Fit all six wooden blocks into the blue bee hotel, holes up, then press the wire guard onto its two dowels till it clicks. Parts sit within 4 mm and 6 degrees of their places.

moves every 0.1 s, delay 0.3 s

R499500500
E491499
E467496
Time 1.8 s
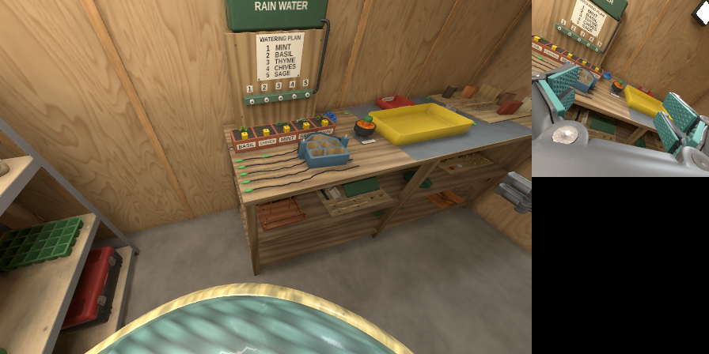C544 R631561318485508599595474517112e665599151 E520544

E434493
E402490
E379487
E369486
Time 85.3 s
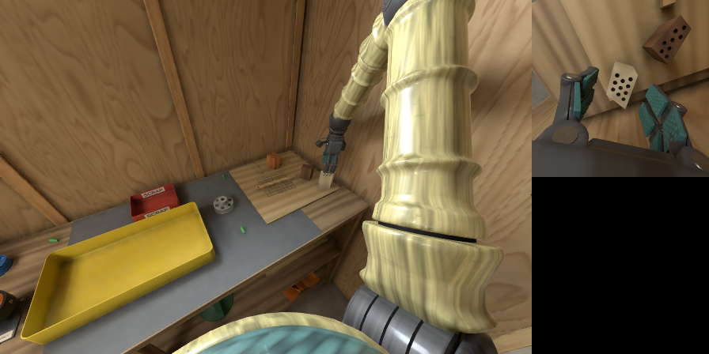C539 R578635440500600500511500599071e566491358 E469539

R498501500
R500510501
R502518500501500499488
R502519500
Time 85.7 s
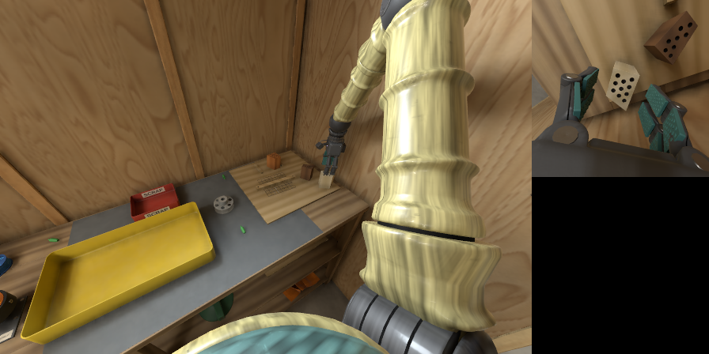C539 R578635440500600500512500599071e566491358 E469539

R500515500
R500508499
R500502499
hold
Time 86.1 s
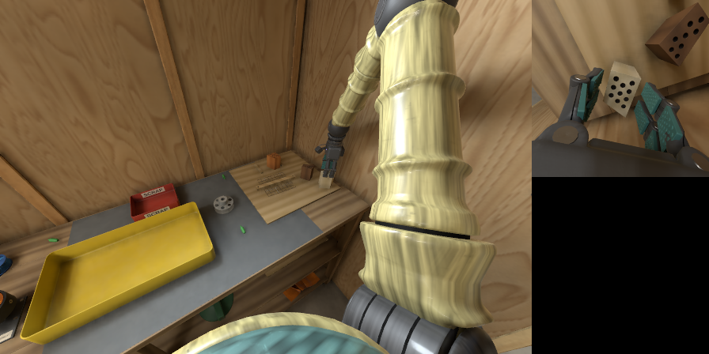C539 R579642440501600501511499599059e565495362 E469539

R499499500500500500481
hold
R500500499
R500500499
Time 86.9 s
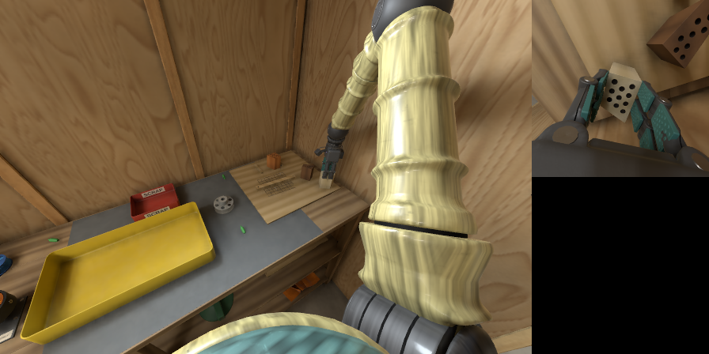C539 R579644440501600501511499599045e565495362 E469539

R499478499
R499464499
R498455499
R495451500500501500500e494476478
R491452499500502500500e491477478
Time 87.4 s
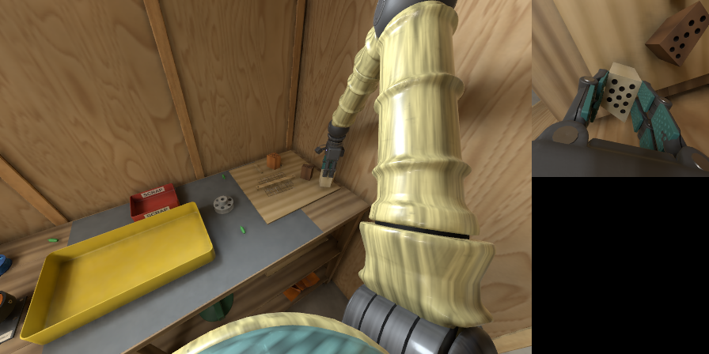C539 R579640440501600501512499599045e565493360 E469539

R480458499500504499500e482479481
R468466498500506499500e473483485
R457478497500508500500
R452489497500510500500
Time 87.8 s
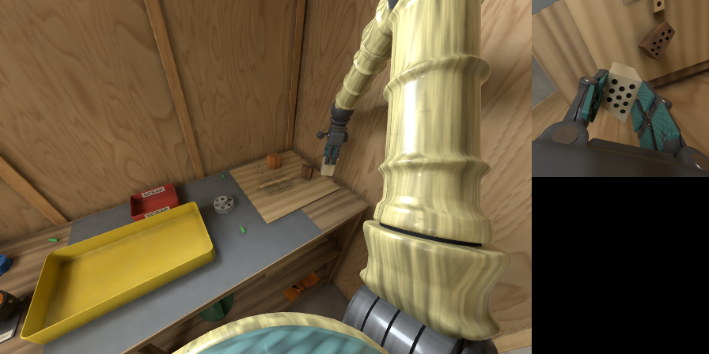C539 R577620440500600501513499599045e562482351 E469539

R451497497499510500500
R450499497499510500500
R450499497500510500500
R451498497501510501500e467500495
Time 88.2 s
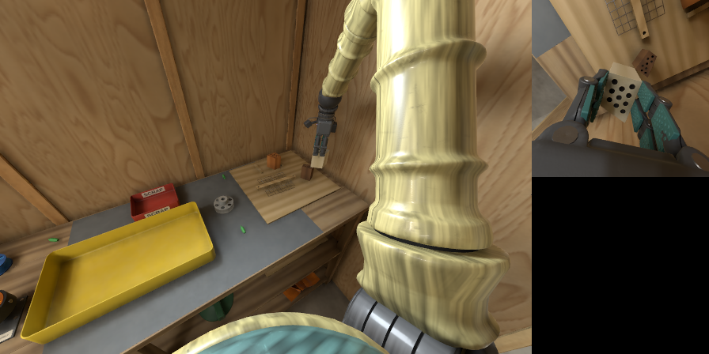C539 R560610439501600501525498597045e548476346 E469539

R452499496500509501500e469501495
R456499497500509500500e469502496
R463499498500507500500e473502496
R473499498500505500500
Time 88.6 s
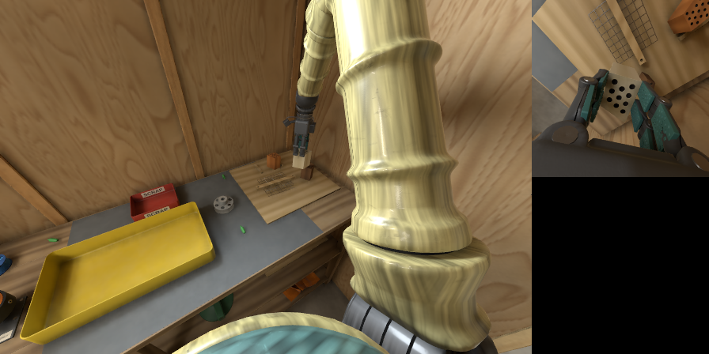C539 R536609438501600501541499591045e527477344 E469539

R486500498500503501500
hold
R501499500
hold
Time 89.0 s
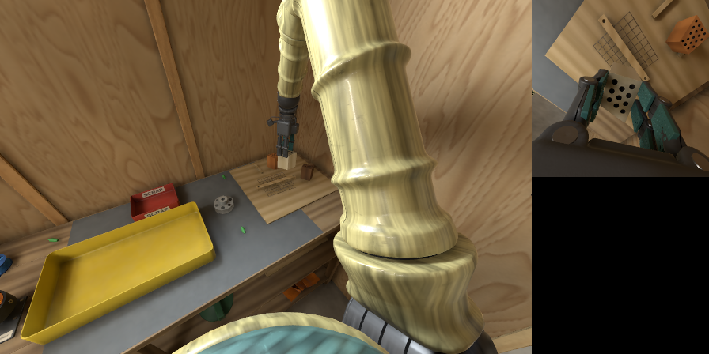C539 R521610437501600501549499587045e518478342 E469539

hold
hold
hold
hold
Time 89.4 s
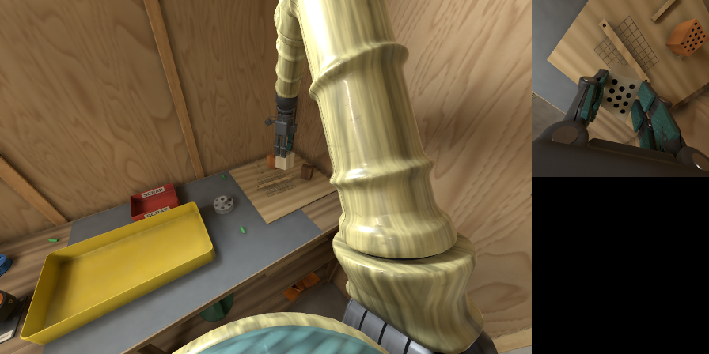C539 R521610437501600500550499587045e518478342 E469539

hold
R500499499
hold
hold
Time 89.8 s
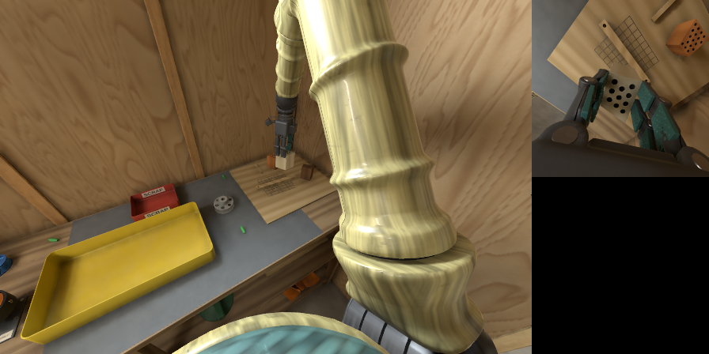C539 R521610437501600501550499587045e518478342 E469539

B500500501
B500500506
B500500514
B500500522
R498499500 B500500529
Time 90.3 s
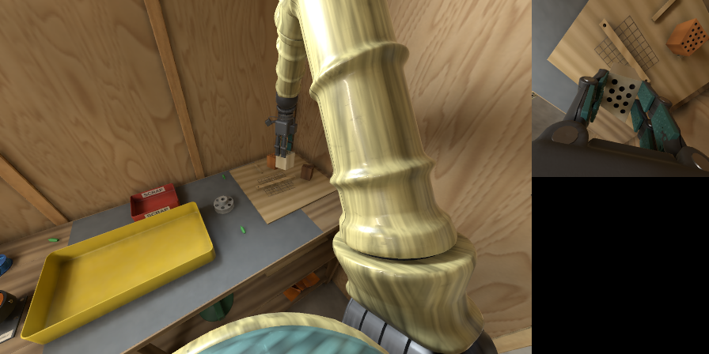C539 R521610437501600501550499587045e518477342 E469539

R498499500 B500500536
B500500543
R498499499 B500500549
B500500555
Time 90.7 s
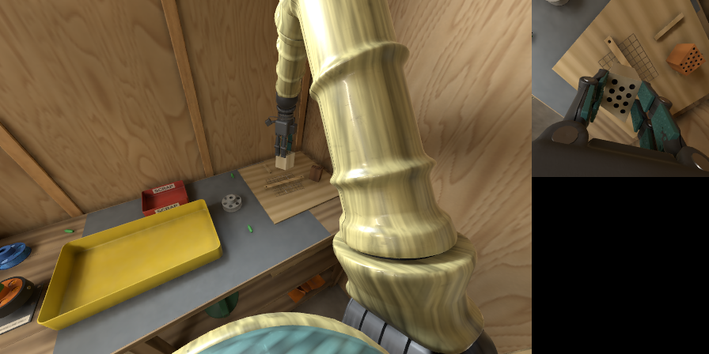C539 R521610437500600501550499587045e516478342 E469539

B500500560
B500500565
R499499500 B500500570
B500500574
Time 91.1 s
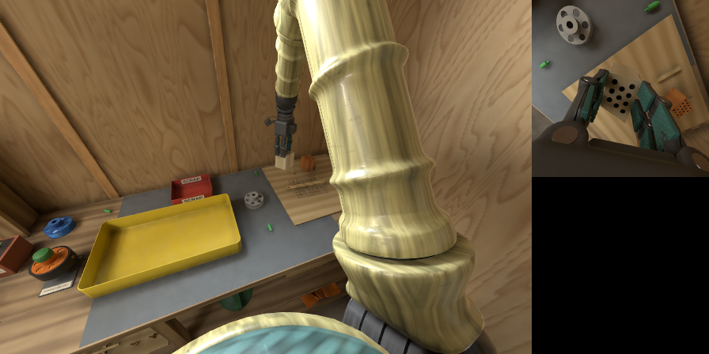C539 R520610437501600500550499587045e515478342 E469539

R498499499 B500500577
B500500580
B500500582
B500500583
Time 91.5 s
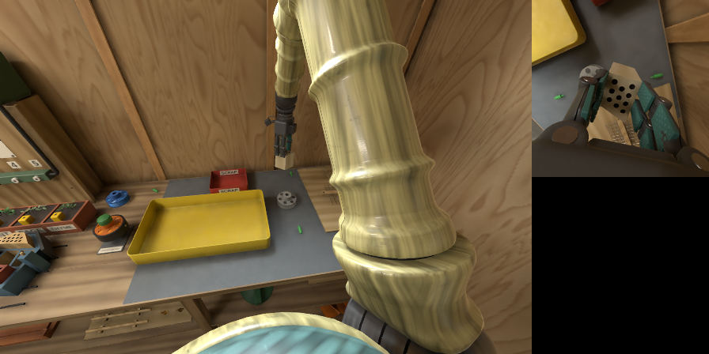C539 R520610437501600500550499587045e518478342 E469539

B500500584
B500500584
B500500582
B500500581
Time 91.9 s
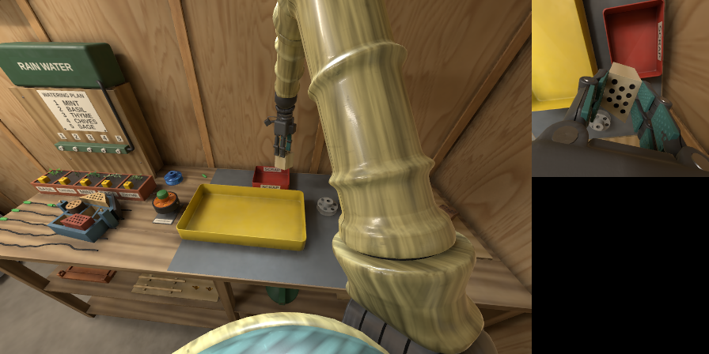C539 R520610437501600500550499587045e514478342 E469539

B500500580
B500500577
B500500573
B500500569
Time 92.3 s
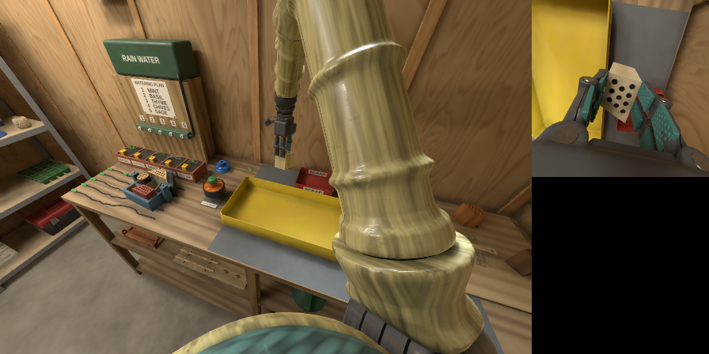C539 R520610437501600500550499587045e514478342 E469539

R501499499 B500500565
B500500560
B500500555
B500500548
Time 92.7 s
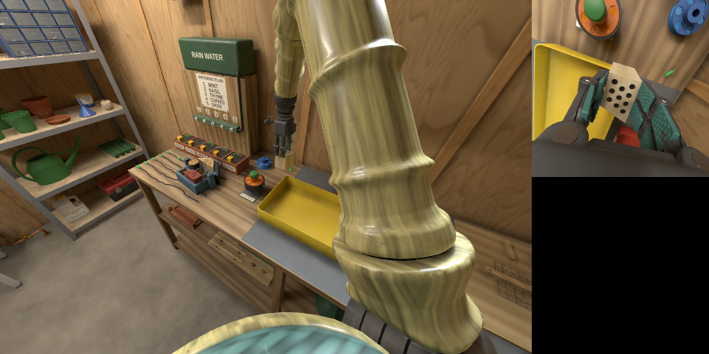C539 R520610437501600500550499587045e515478342 E469539

R501499499 B500500542
B500500535
B500500528
R501499500 B500500521
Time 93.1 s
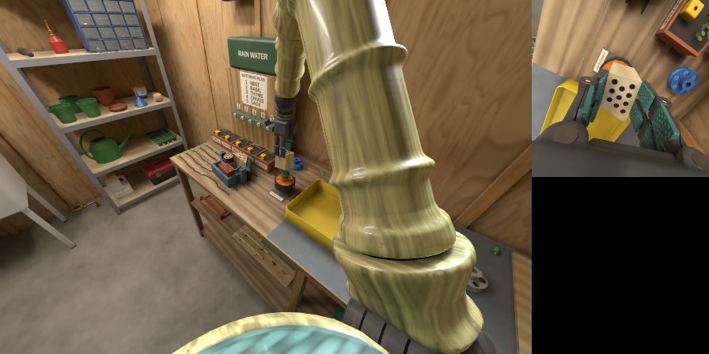C539 R520610437501600500550499587045e518478342 E469539

B500500514
R502499499 B500500507
hold
hold
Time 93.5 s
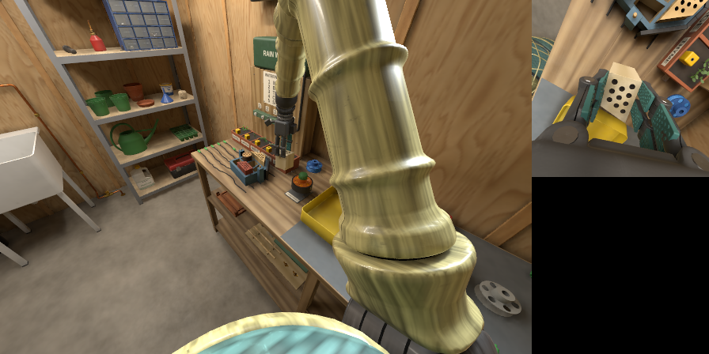C539 R521610437501600500550499587045e518478342 E469539

hold
hold
R489500507500503500500
R478502515500505500500
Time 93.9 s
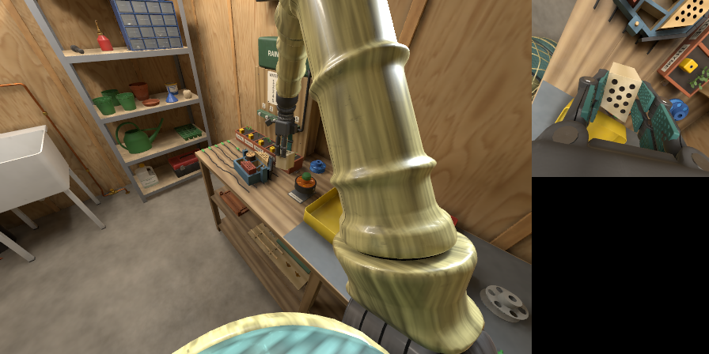C539 R521610437501600501550499587045e518477342 E469539

R467504523500508499500
R460504529501510500500
R457504531501510500500
R457504531501510500500
